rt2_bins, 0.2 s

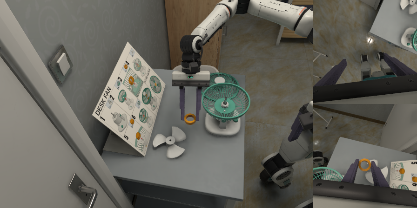R 540 -244 189, 26 49 -83, 89 -46 1, 42. L 361 94 326, 0 0 -100, 0 -100 0, 128. Base. Camera 754 259 926, -13 -63 -76, -94 33 -12

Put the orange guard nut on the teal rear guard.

0 102 122 138 129 128 153 192 128 128 128 128 128 128 0 128 128 128
